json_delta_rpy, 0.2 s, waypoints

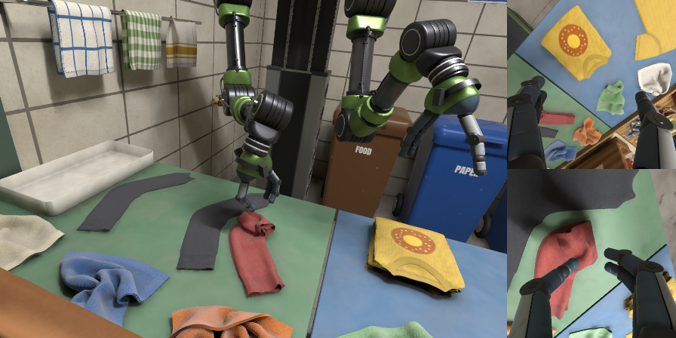R 508 83 887, -24 15 -96, -81 52 28, 37, tips 0 -27 145, 12 26 147, -12 26 146. L 484 435 1082, 12 12 -99, 71 69 17, 126, tips 0 75 145, 12 -74 147, -12 -74 147. Base. Camera 1111 264 1273, -86 -29 -43, -36 93 8

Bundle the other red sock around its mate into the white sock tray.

{"right": {"position": {"x": -7.7, "y": 0.0, "z": -6.4}, "rotation": {"roll": -5.1, "pitch": -7.8, "yaw": 6.2}, "grip": 0.30, "thumb": {"thumb_x": 0.0, "thumb_y": -0.4, "thumb_z": -0.1}, "index": {"index_x": 0.0, "index_y": 0.6, "index_z": -0.1}, "middle": {"middle_x": 0.0, "middle_y": 0.6, "middle_z": -0.1}}, "left": {"position": {"x": -0.4, "y": 0.0, "z": 0.2}}, "base": {"forward": 0.1, "left": 0.0, "turn_left": 0.0}}
